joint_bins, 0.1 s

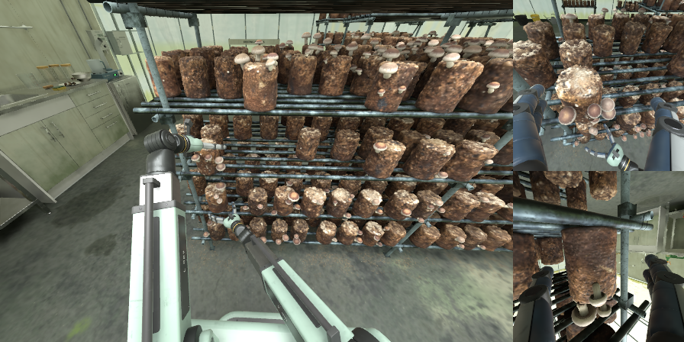R joints -29 60 146 -29 23 -65, 662 227 606, 75 64 -16, -65 76 0, 126, tips 0 -76 146, 12 74 147, -12 74 146. L joints 15 121 52 24 -66 66, 648 240 1043, 85 -15 -51, -18 -98 0, 126, tips 0 83 140, 12 -82 142, -12 -82 142. Torso joints 418. Camera 46 4 1400, 78 3 -63, 4 -100 0

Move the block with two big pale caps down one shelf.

128 128 127 128 128 128 254 128 128 128 128 128 128 128 128 128 123 134 126 128 128 131 255 128 128 128 128 128 128 128 128 128 128
